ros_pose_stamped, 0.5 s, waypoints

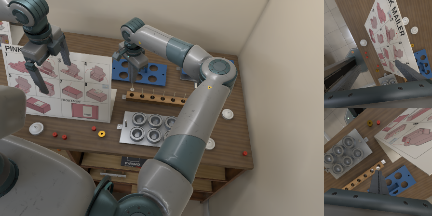R 635 0 150, 0 0 -100, 50 87 0, 1. L 435 202 290, -1 0 -100, 100 0 -1, 128. Base. Camera 25 -244 950, 54 8 -84, 32 -94 12
right_pose: {position: {x: 0.6352, y: -0.0005, z: 0.1498}, orientation: {x: 0.259, y: 0.966, z: 0.002, w: 0.000}}
right_gripper: {position: 0.0009}
left_pose: {position: {x: 0.4351, y: 0.2017, z: 0.2901}, orientation: {x: -0.707, y: -0.707, z: 0.003, w: 0.000}}
left_gripper: {position: 0.1280}
base: {forward: 0.0000, left: 0.0000, turn_left: 0.000}

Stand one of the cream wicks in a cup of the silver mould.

right_pose: {position: {x: 0.5457, y: -0.0496, z: 0.2162}, orientation: {x: 0.259, y: 0.966, z: 0.001, w: -0.001}}
right_gripper: {position: 0.0000}
left_pose: {position: {x: 0.4352, y: 0.2016, z: 0.2901}, orientation: {x: -0.707, y: -0.707, z: 0.003, w: 0.000}}
